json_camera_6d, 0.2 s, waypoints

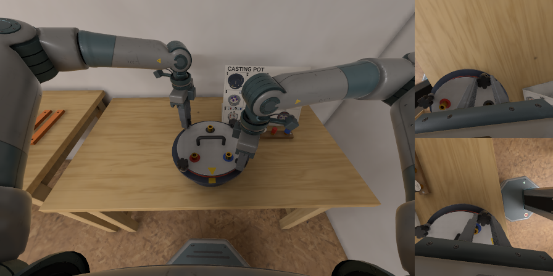R 115 79 516, 0 65 76, -35 71 -61, 37. L -89 -70 645, -1 66 75, 21 -74 64, 37. Base. Camera 606, 0 -65 -76
{"right": {"position": [0.115, 0.079, 0.516], "rotation": [0.938, 0.263, -0.226, -0.347, 0.709, -0.614], "gripper": 0.037}, "left": {"position": [-0.089, -0.070, 0.645], "rotation": [-0.979, -0.160, 0.129, 0.205, -0.737, 0.644], "gripper": 0.037}, "base": [0.000, 0.000, 0.000]}

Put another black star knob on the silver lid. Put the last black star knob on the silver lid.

{"right": {"position": [0.115, 0.081, 0.519], "rotation": [0.938, 0.264, -0.225, -0.347, 0.710, -0.613], "gripper": 0.000}, "left": {"position": [-0.089, -0.068, 0.648], "rotation": [-0.979, -0.160, 0.128, 0.205, -0.741, 0.640], "gripper": 0.000}, "base": [0.000, 0.000, 0.000]}
